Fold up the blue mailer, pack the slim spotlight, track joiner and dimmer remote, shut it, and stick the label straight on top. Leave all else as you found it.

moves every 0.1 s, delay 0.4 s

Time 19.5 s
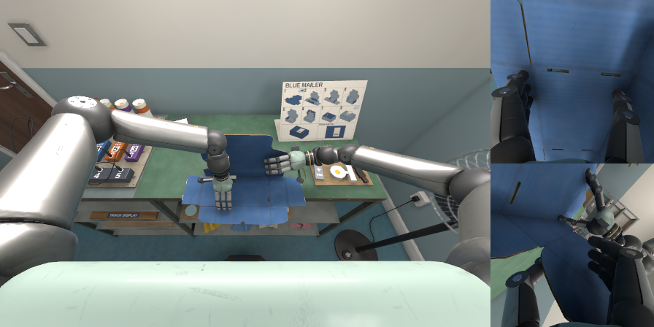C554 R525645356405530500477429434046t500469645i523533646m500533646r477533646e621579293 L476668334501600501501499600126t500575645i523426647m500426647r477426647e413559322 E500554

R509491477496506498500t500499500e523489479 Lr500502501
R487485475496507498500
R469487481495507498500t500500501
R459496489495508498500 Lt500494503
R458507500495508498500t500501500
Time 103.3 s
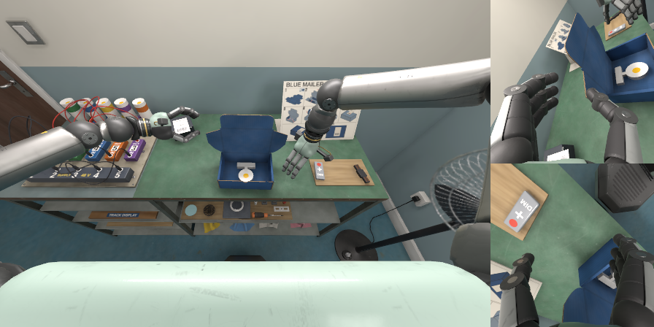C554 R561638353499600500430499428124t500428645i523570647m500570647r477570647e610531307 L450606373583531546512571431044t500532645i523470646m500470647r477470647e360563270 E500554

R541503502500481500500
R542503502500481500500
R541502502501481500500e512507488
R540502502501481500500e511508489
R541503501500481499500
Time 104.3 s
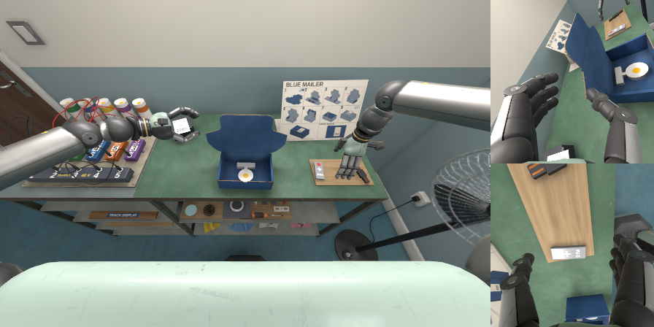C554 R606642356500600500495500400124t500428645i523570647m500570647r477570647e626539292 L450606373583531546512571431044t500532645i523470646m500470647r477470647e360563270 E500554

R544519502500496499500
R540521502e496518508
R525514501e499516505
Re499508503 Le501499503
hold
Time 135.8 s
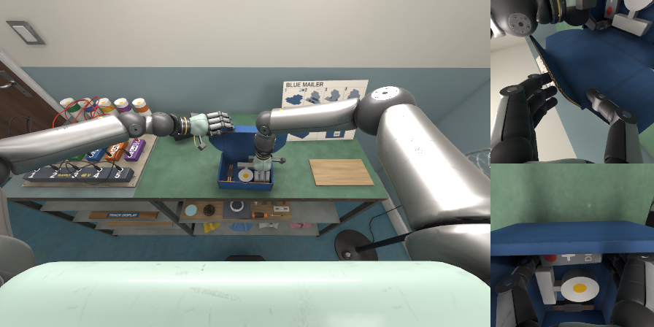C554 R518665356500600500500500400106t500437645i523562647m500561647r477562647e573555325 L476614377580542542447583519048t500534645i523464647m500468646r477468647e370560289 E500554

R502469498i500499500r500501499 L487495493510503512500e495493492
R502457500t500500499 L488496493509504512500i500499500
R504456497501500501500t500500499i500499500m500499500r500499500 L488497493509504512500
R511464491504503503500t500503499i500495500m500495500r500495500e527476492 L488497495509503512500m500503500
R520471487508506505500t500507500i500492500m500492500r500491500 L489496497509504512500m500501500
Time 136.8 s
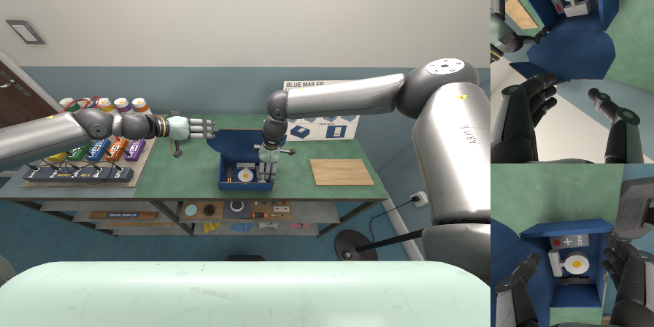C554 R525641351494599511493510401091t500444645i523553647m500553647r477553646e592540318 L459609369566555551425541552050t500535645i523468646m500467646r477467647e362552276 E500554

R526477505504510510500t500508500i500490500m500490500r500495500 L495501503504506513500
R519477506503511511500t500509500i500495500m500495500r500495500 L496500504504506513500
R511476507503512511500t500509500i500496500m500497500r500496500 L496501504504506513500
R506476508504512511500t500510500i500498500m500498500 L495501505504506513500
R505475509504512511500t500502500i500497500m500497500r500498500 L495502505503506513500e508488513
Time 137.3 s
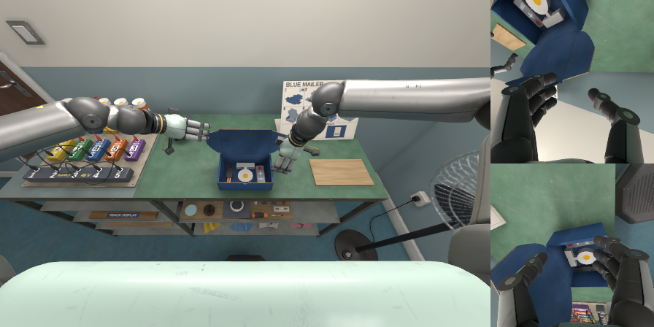C554 R538629353481596521474516405068t500452645i523538647m500538647r477538646e616538303 L455610370558564551424519562050t500535645i523468646m500467646r477467647e363549279 E500554

R506476509504512511500t500501500i500499500m500499500 L497500502502504508500e506491509
R506478510504512512500t500502500
R506483513504511512500t500503500i500499500m500499500r500499500 L500500498
R506487517504511513500t500508498i500497499m500496499r500497499e510506486
R506494523505510514500t500502500i500501500m500500499r500499500
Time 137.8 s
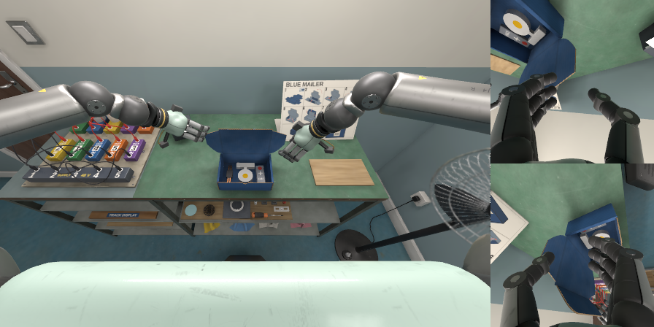C554 R543615358466587535448513416053t500462645i523533647m500533647r477534647e627539291 L452611373547573549430497571050t500535645i523468646m500467646r477467647e366544284 E500554

R507499525505509513500i500501500m500501500
R505501516503505508500
R502499505
hold
hold
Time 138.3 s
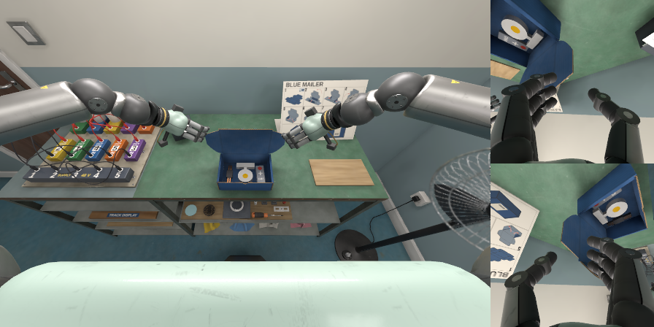C554 R545609368455576547432506427047t500466645i523532646m500531646r477532646e633544284 L452611373547573549430497571050t500535645i523468646m500467646r477467647e366544285 E500554

hold
hold
R499500499
R498500498 L499499499
R498500498 L499499499
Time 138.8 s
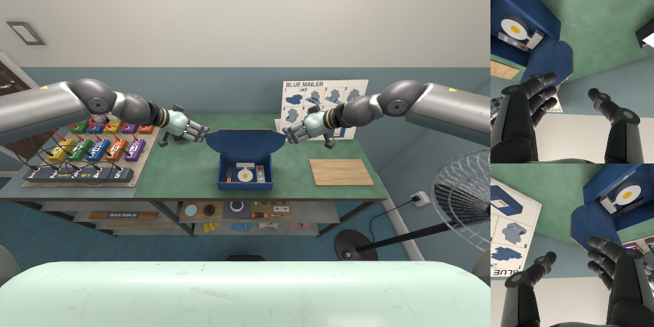C554 R546609371453573550430504429050t500465645i523533647m500533647r477533646e633545283 L452611373547573549430497571050t500535645i523468646m500467646r477467647e366544284 E500554

hold
hold
hold
R494513503498501501500 L508514500498500500500
R487527507495502501500 L515527501496499500500
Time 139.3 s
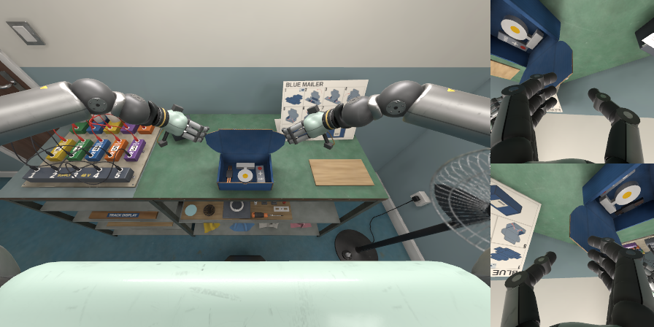C554 R546610371453573550430504429050t500465645i523533647m500533647r477533646e633545283 L452611373547573549430497571050t500535645i523468646m500467646r477467647e366544284 E500554

R484533506495503501500 L517533502496497499500
R482530503496505503500 L518530502496495497500
R480520500495509505500 L521521499495492494500
R480508500495512507500e488503516 L521508499494488492500
R485501498498514508500e494503508 L514501498497486492500
R493499495501515508500 L507499496502485492500
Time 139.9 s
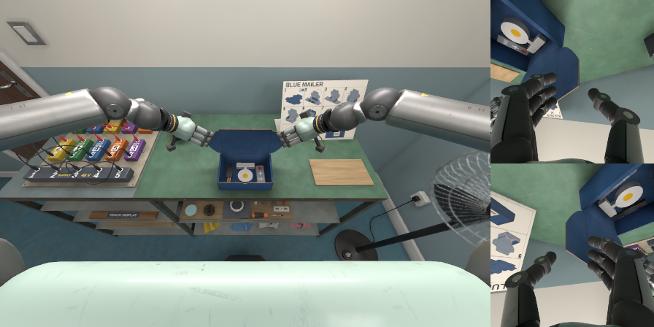C554 R539623373454575547426497432050t500465645i523533647m500533647r477533646e628549291 L459624374546575546427503569050t500535645i523468646m500467646r477467647e371549291 E500554

R497498493503515508500 L503498494504485492500
R497498494504516507500 L503497494504484493500t500499500e498506497
R496499494503517504500 L504498494503484496500
R495499494503517501500 L506499494502483499500
R493500494502517500500t500502499 L507500494502482500500
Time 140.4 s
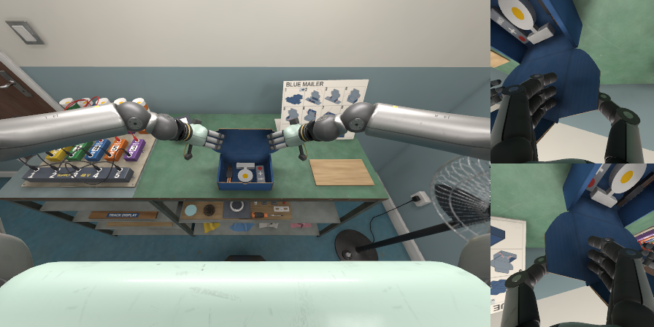C554 R533624373457570557413484453050t500465645i523533647m500533647r477533647e626553293 L465626373544570556414516548051t500535645i523468646m500467646r477466647e372554293 E500554

R492500494501518500500 L507500494501482500500r500501500
R491500494500518500500 L509500493500483500500t500498500
R489500493500516500500 L510500493500484500500
R485499489500511501500 L514499489500489498500
R481498486499506502500t500502500r500502500e472500522 L519498485500494497500
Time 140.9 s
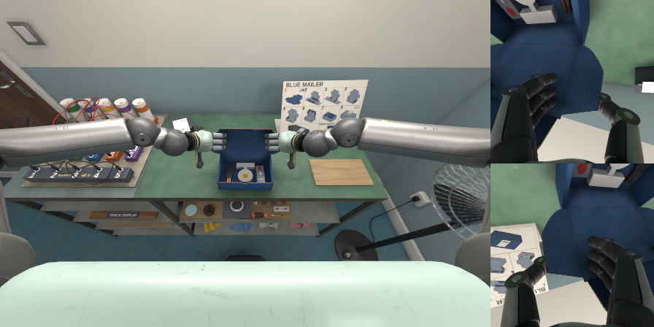C554 R530625370475566571403482482050t500465645i523533647m500533647r477532646e621555299 L468626371526566570404518520051t500536645i523468646m500467646r477467646e377556298 E500554

R477498486r500501500e471499521 L523498486r500499500
R476498490500501501500e471500518 L524498489t500497500
R483498494 L517499493
Rt500504500 L507500497
Lt500494499
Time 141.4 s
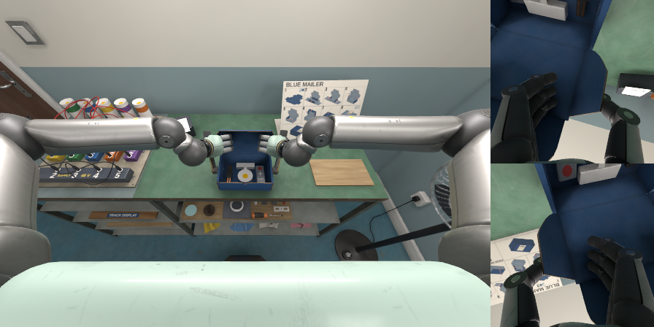C554 R522624365486566574402480499051t500464645i523533647m500533647r477533646e606556311 L476626365516565574402521503052t500537645i523468646m500467646r477468646e390558309 E500554

Rt500505500
hold
R499499499t500506500 L501499499t500494499
hold
R511498492500499502500 L489498492500500498500t500494499e483498490
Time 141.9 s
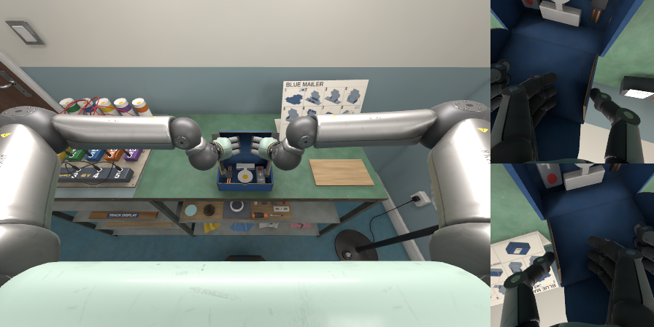C554 R518624364486565574402479500051t500463645i523533647m500533647r477533646e601556314 L480626364516565574402521503052t500536645i523468646m500467646r477467646e394558312 E500554

R529497481501499506500t500505499 L471497482501501494500e452499465
R536494478500499510500 L463494479499501490500e438500448
R530490483497499513500 L469490484496501487500t500497500e447499447
R524488492494499515500t500499500 L477488492493502485500t500501500e460495453
R520487499492499516500t500497500 L481488499492501484500t500503500
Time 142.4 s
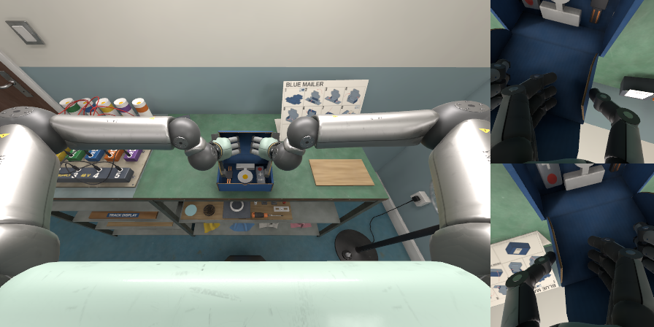C555 R524624360483564574403475499048t500467645i523533647m500533647r477533646e611556307 L474626360518564574403525503048t500533644i523468646m500467646r477467646e385558305 E500554

R516488502491499516500 L483488502491501484500
R514487502491499516500t500497500 L485488502490501485500
R511488503489500515500 L488488503489500486500t500502500
R508489504487502513500 L493490504487498487500
R506491506486503512500 L495491507485497489500
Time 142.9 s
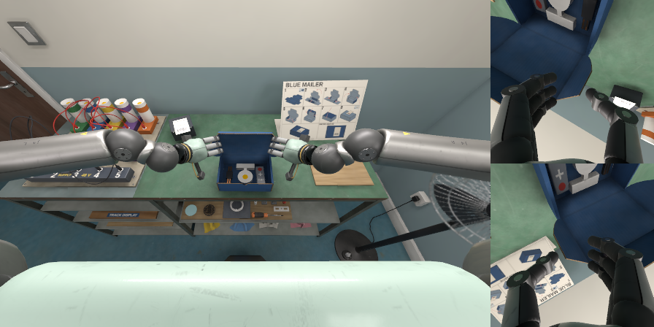C554 R536619357466565568412452502047t500468645i523533647m500533647r477533646e633555283 L462620358535565567412548500047t500532644i523468646m500467646r477467646e364556282 E500554

R505493507486503511500 L496493507485497490500
R504493508485503511500 L496492507485497489500
R502492508485503511500 L497492507485497489500
R502493507485504511500 L498493508485497490500
R502494507486504511500e497496508 L499495508485497490500
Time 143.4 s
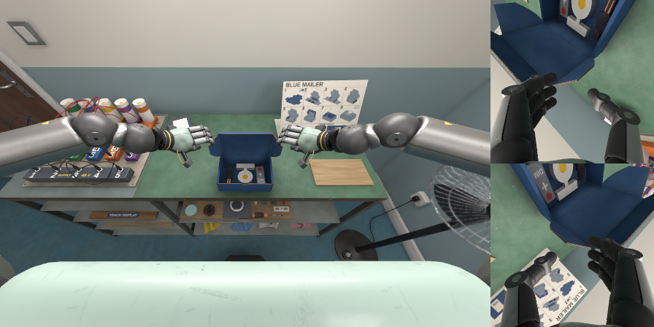C554 R540613359451568554428433517049t500466645i523533647m500533647r477533646e637553277 L458615360550568553427566484049t500534644i523468646m500467646r477467646e362553277 E500554

R502496508486503510500 L498496507485497489500
R502497508486503511500 L499496507486496489500
R501499507485503510500 L499498507485496491500
R500499507485503509500 L500500507484497492500e510497515
R499501508484503507500 L501502508483498493500e512499521
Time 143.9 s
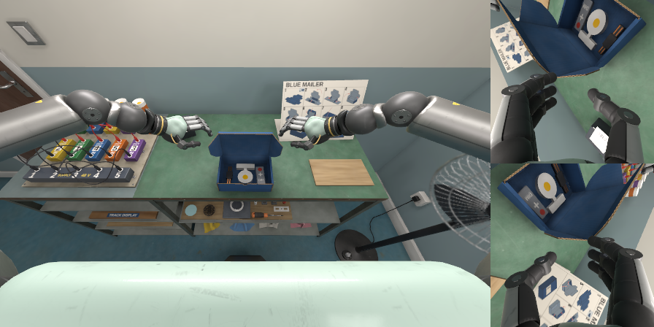C554 R542610363439569539444428541049t500466645i523533647m500533647r477533646e635551280 L457612364562570537443572460049t500534644i523468646m500467646r477467646e364552281 E500554

R499505508483502505500 L502504508483498495500e515500522
R498507507482502504500 L503506507482497496500
R497508506482502504500 L503507507482497496500
R497509505482503505500 L503509505482498496500
R497509504483503504500 L503510504483498497500
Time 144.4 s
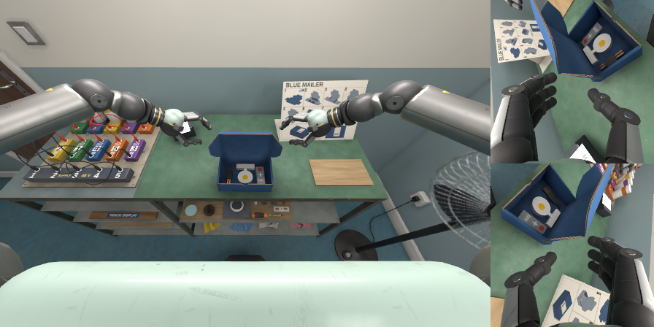C554 R541611368429567520459437566049t500466645i523533647m500533647r477533646e630552287 L457613369571568518458562434049t500534644i523468646m500467646r477467646e369552289 E500554

R493514504483502503500 L507515504483497497500
R487523504483502502500 L513522503482497498500
R483522502487503501500 L517521501487498499500
R480511500493502501500 L520512499494499500500
R480502497498501500500e490502508 L521503497499499501500t500501501
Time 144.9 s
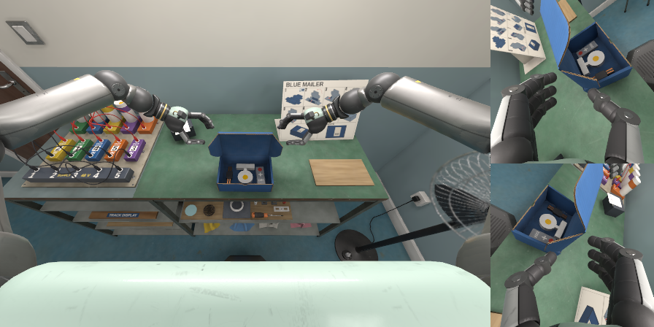C554 R539617371424565501467460586049t500466645i523533647m500533647r477533646e621554299 L459618372576565499465540415049t500534644i523468646m500467646r477467646e378554300 E500554

R478500495e491501507 L522500495500499501500
R484502492505501500500 L516502492504499500500
R492505488512501500500 L507505487511500499500
R499506484516500500500 L501506483516500499500
R499506482517500500500 L500506482518499499500t500499500
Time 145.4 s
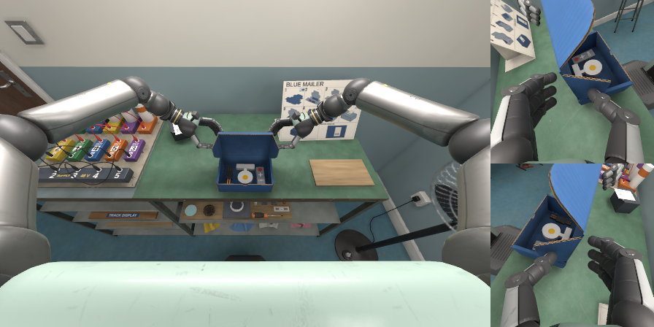C554 R530623371423564494470472591050t500465645i523533647m500533647r477533646e614558305 L468625372576565493467528410050t500535645i523468646m500467646r477467646e386558306 E500554

R499507482518501500500 L499507483518499499500e478506475
R499508484517500500500 L499508484517500500500
R500509484517500500500t500501501 L500509484517500500500
R500509485517500500500 L500509485517500499500
R500507484517500501500 L500508484517500499500
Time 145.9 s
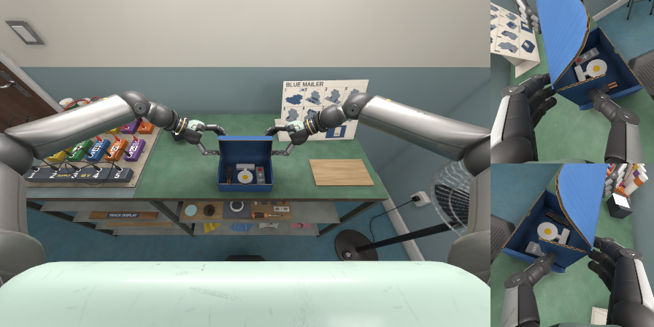C554 R527627364424564513470448580050t500465645i523533647m500533647r477533646e625562294 L471628365577563511468552420050t500535645i523466646m500467646r477467646e375563295 E500554

R499507484517500501500 L500507484517500499500i500502500
R499508484518500500500t500501500i500498500 L501508484518500499500
R499508485517500500500 L501508485517500499500t500499500
R499507488512501500500 L500507488513500500500
R500503494506501500500t500501499i500498500 Li500503500
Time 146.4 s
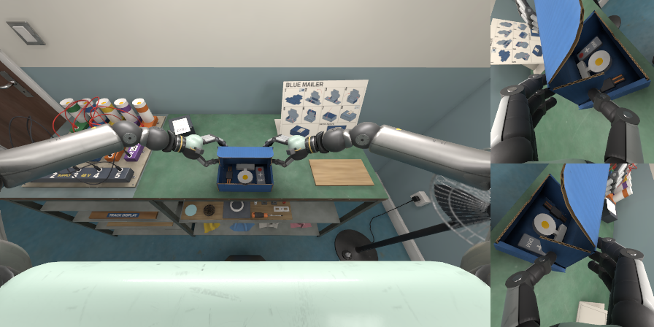C554 R527631357424557532470426560050t500465646i523534647m500533647r477533646e632566282 L471633357577557530468574441050t500535645i523465646m500467646r477467646e366567282 E500554

hold
hold
L500500499501500499500t500498500i500503500
R500502497504500501500i500497499 L500503497505500499500
R500506494509500500500e501504496 L501506494509500500500
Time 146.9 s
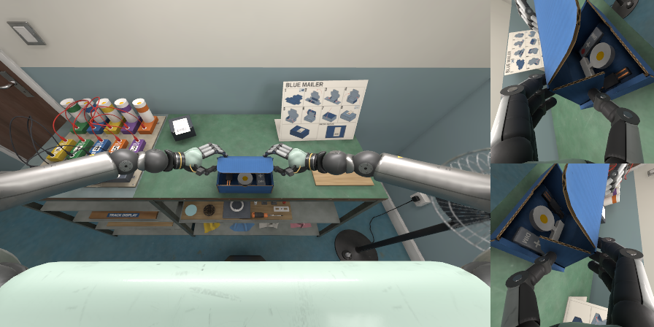C554 R527634353425550542469416545050t500465645i523534647m500533647r477533646e635569276 L471636353577551540468583455050t500535645i523466647m500467646r477467646e364569277 E500554

R500508492511500500500e501504496 L501508492511500500500i500504500
R500508492511500500500i500498500e500508495 L501508492511500500500
R499508493511500500500e500510495 L501508493511500499500
R501507494510500500500 L500508494510500499500
R507500497507500501500 L498505496506500500500
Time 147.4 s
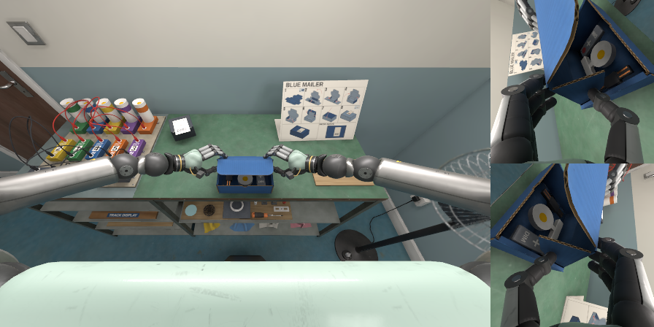C554 R527636351424547546469413538050t500465645i523533646m500533647r477533646e635570274 L471637352577547544468587463050t500535645i523466647m500467646r477467646e363571274 E500554

R513493500501501501500 L497501498t500499500
R511490499493503502500i500499500 L498500499
R506489496486505503500i500501500 Li500504499
R503490494483507503500
R503491494483508503500 Li500505499
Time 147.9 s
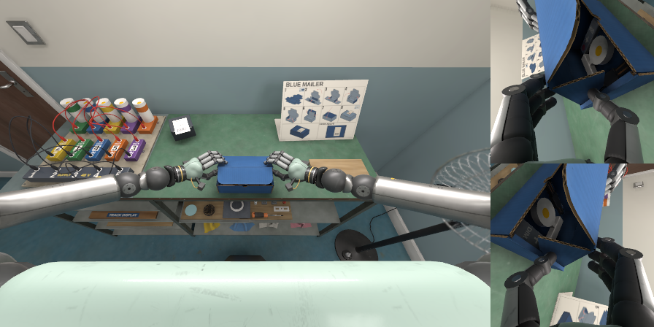C554 R530637349424539553470408525049t500465645i523532646m500533647r477533646e637572270 L470640349577539550468592477049t500534645i523466647m500467646r477467646e363574271 E500554

R503491494483507503500t500499500
R504491494483507503500
R503492494483507503500 Lt500500499
R502493493482507503500 Li500506499
R500491492482507502500
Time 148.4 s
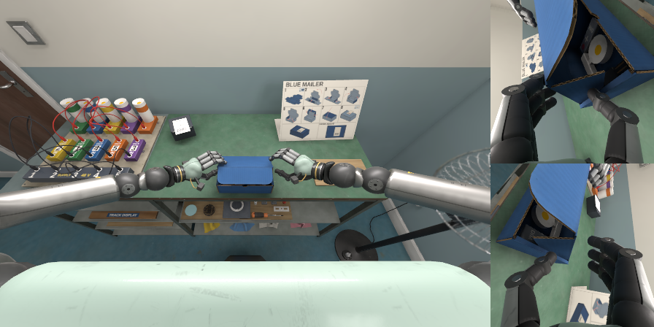C554 R532633347428549549480418554049t500466645i523532646m500533647r477533646e639567268 L470640349577539550468592476049t500534645i523466647m500467646r477467646e363574272 E500554

R498489491483507501500
R493485488483507499500
R488483485483507496500e493489521 Lt500500501i500506498
R484482485484508494500
R481484487484507494500
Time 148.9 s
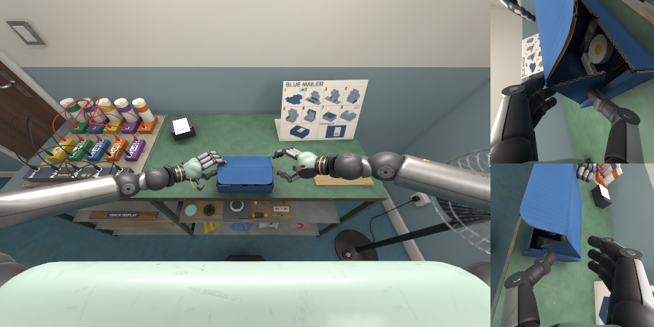C554 R533629344431560541492437577050t500465645i523533646m500533647r477533646e639563269 L470640349577539550468592476050t500534644i523466647m500467646r477467646e363574271 E500554

R471490492489505496500 Li500505499
R460495496494503498500
R453500500
R453503503e463504543 Li500504500
R469508501502500500500e475506526
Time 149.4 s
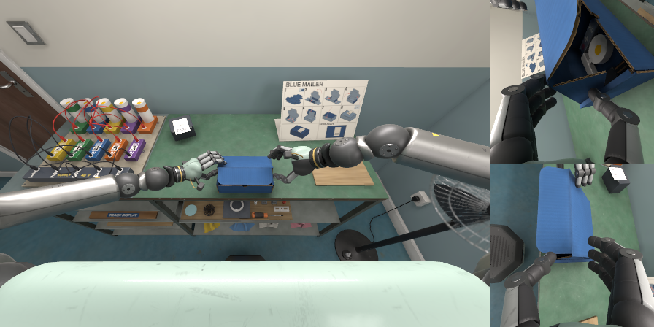C554 R523621337442576530500464593050t500465645i523533646m500533647r477533646e632558284 L470640349577539550468592476050t500535645i523468646m500467646r477467646e363574272 E500554

R490511499504500500500
R501513498505500500500
R503512498505500500500 L502498500500500500500
R502508499 L499494506494501502500i500503499
R501504499501500500500t500500501 L497490514487502505500
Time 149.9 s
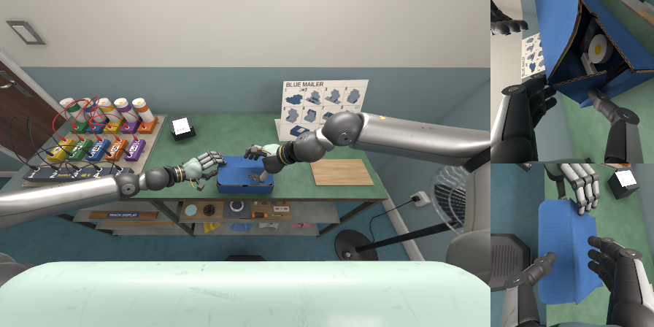C554 R505624337443576531501463593050t500465645i523533646m500533647r477533646e620562300 L470641349577539550468592476050t500535645i523468647m500467646r477467646e364574271 E500554

R501501500501500500500 L495488518483503507500t500498499i500498500e505480522
L495489517483503507500t500499499i500496501
R500500499501500500500t500501500 L494491517484503507500
L494494516485504507500t500501500
R500499498501500500500 L495495514492509505500
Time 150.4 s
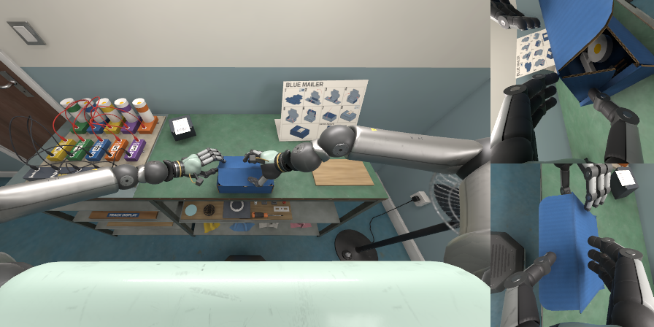C554 R505628338443575534501459591050t500465645i523533646m500533647r477533646e620565299 L469638354575551541463585463050t500535645i523471646m500467646r477467646e364569277 E500554

L497497510500515503500
R500500499501500500500 L497500508503517502500
R500500499502500500500 L497501508504518502500
L498503508504518502500
L498503509504518502500
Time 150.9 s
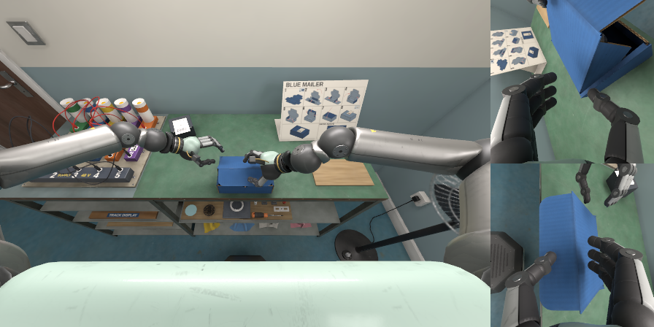C554 R505628337443574535501458591050t500465645i523533646m500533647r477533646e620565299 L466635362574564520449573455050t500535645i523467647m500467646r477467646e370564288 E500554

R500500499501500501500 L499504510504517502500
L502506512504517501500
R501500499501500500500 L507511523503514500500
L514516533502509498500
R500500500501500500500t500500499 L526519530502506498500
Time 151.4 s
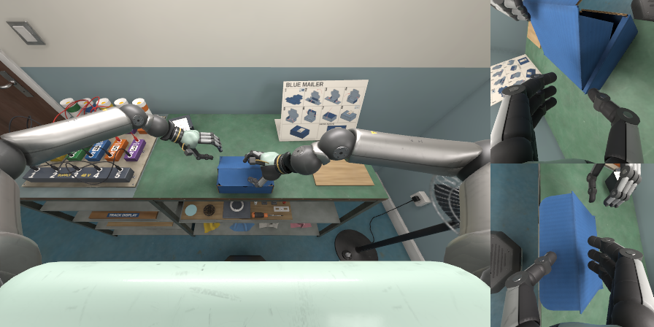C554 R505628337443574536501457590050t500465645i523533646m500533647r477533646e620566298 L464637366575566501436574477050t500535645i523467647m500467646r477467646e380561300 E500554

L535519521502504499500
R501500499501500500500 L542515509
R500500498502500500500 L547512499
L548510493500499500500
L547508492
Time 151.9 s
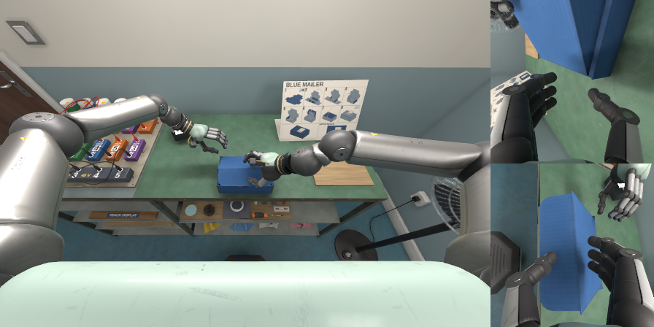C554 R505628337443573537501455590050t500465645i523533646m500533647r477533646e620566297 L472645379576564489435576495050t500535645i523467647m500467646r477467646e404564316 E500554

R500500500501500500500t500500501 L547507489e521508505
L543505488
Rt500500501 L527502491
hold
hold
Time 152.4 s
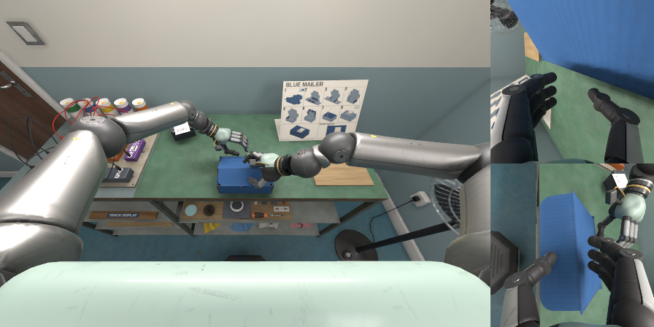C554 R505628337443573538501454589049t500466644i523533646m500533647r477533646e621567297 L498651379576564488435576495050t500535645i523467647m500467646r477467646e417570320 E500554

L498499500
hold
R499500499502500500500t500499500 L500499498
R498503500509500500500 L499499495
R498507501515500500500 L499500493
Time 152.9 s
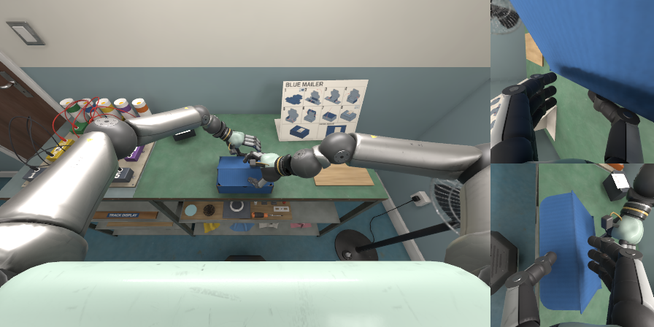C554 R505628337443572538501454589049t500466645i523533646m500533647r477533646e621567297 L507652376576564489435576495050t500535645i523467647m500467646r477467646e419571320 E500554

R498511504518500500500 L499500494
R499514508517500500500
R501515513507500500500
R501514514495500500500t500501500
R500512511487500500500e491489516
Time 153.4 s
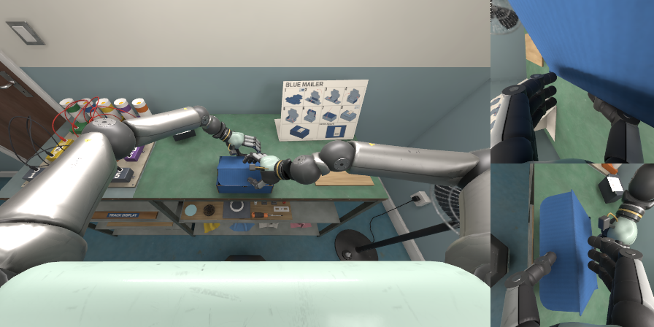C554 R505631338443564551500438579050t500465645i523533646m500533647r477533646e623574293 L507652375576564489435576495050t500535645i523467647m500467646r477467646e417572320 E500554

R500512505484501500500
R500515500483501500500
R500517496484500499500t500502500
R499510496485500499500t500503500
R499503497484500500500i500499500m500498500
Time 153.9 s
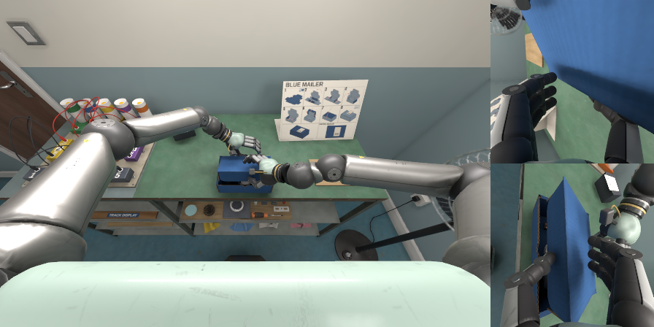C554 R505639343442569544501447585051t500464645i523533646m500533647r477533646e620574295 L507653375576564489435576495050t500535645i523467647m500467646r477467646e417572320 E500554

R499499498483500500500t500508499i500497500m500497500r500494500
R500498498483500500500t500507499
R500498498483500500500
R499500497484499500500t500506499i500498500m500498500r500491500 Lt500500501
R499506495489499500500t500507498i500498499m500498499r500490499
